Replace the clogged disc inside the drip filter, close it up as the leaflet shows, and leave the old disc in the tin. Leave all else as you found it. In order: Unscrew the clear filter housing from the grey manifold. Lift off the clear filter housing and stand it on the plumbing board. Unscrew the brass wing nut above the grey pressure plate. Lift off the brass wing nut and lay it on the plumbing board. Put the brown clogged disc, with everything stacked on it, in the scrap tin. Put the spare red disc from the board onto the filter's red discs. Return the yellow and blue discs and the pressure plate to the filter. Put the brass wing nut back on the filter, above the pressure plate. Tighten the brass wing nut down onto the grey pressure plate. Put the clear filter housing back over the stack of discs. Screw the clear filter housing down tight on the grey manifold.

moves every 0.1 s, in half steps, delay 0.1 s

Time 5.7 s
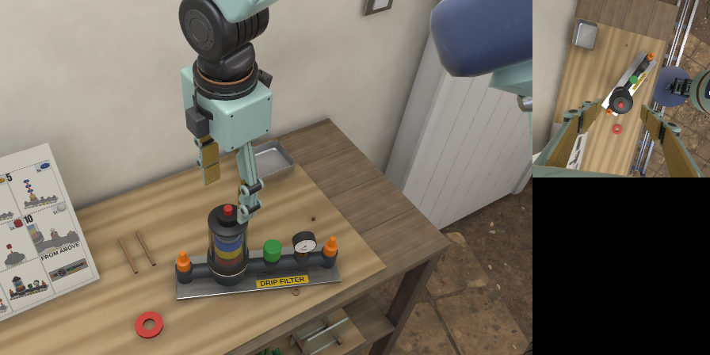C546 R495671404501600501560500420095e545491355

hold
hold
R500510500500534500500
R500522500500568500500
R498544499500580500500
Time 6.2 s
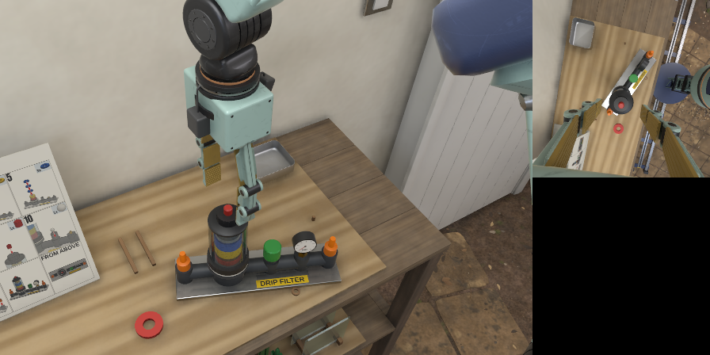C546 R495672404500600500552500415095e545492356

R501560498500580500500
R500570500500578500500
R500568500502578501500
R500554500502580501500
R501536498502574501460
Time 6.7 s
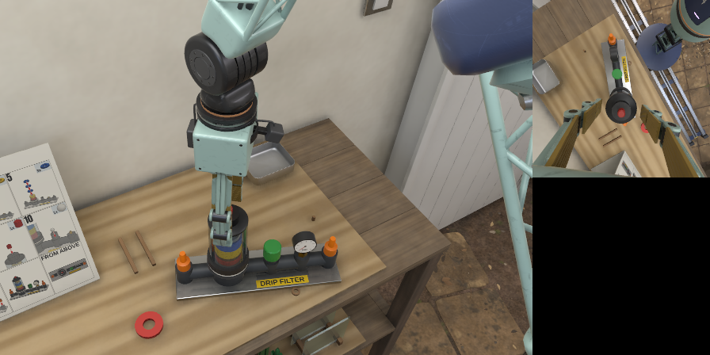C546 R495687404501600499479499402095e535499366

R500516500502546501460
R498504499502516501460
R500500500500500500460
R500500500500498500460
R500500500500498500490
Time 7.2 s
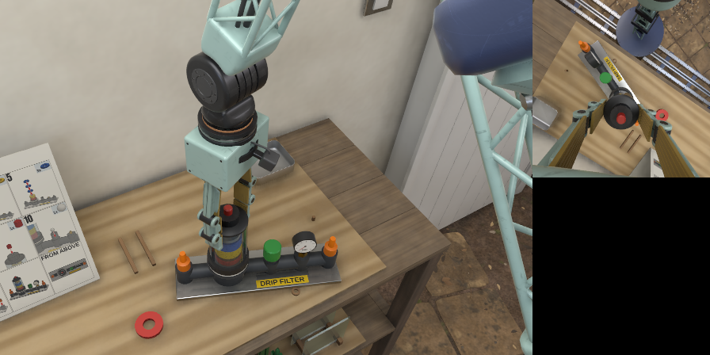C546 R494692404500600500445500416074e532502368

R500500500500498500490
R500500500500498500490
hold
hold
hold
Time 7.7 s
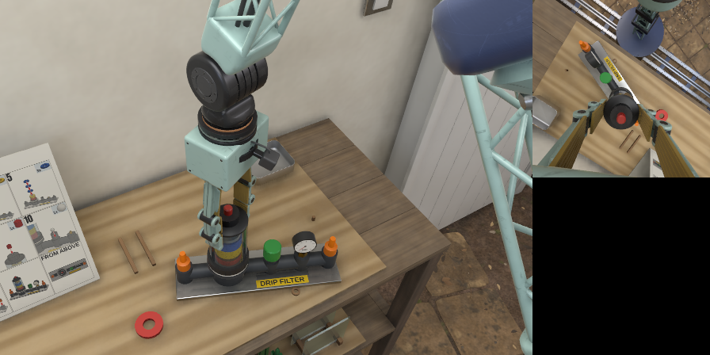C546 R495692404500600500446500416074e532502368

hold
R500502500500466500500
R499502502500430500500
R499502502500416500500
R499502502500416500500
R499502502500416500500
